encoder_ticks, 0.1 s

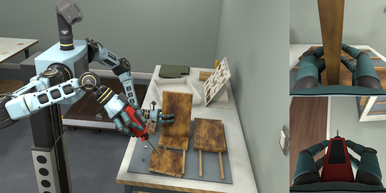R joints 92 106 -71 126 81 -64 -61, 462 -441 510, 74 -6 -67, 9 100 0, 35, tips 19 -26 129, 19 25 130, -19 25 130, -19 -25 130. L joints 44 45 -104 83 -63 -68 -129, 557 239 167, 100 -3 1, -3 -100 2, 15, tips 18 12 130, 19 -19 131, -19 -20 131, -19 11 130. Torso joints 865. Base. Camera 596 -1281 1044, -12 89 -44, 99 14 1
3098,3259,1244,3487,2967,1315,1350,35,19,-26,129,19,25,130,-19,25,130,-19,-25,130,2550,2555,863,2995,1336,1269,585,15,18,12,130,19,-19,131,-19,-20,131,-19,11,130,865,0,0,2048

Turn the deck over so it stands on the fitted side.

3098,3258,1245,3487,2968,1312,1350,20,19,4,116,19,-20,101,-19,-20,102,-19,20,102,2556,2566,856,2994,1321,1285,598,37,18,27,131,19,-29,131,-19,-30,131,-19,27,130,865,0,0,2048
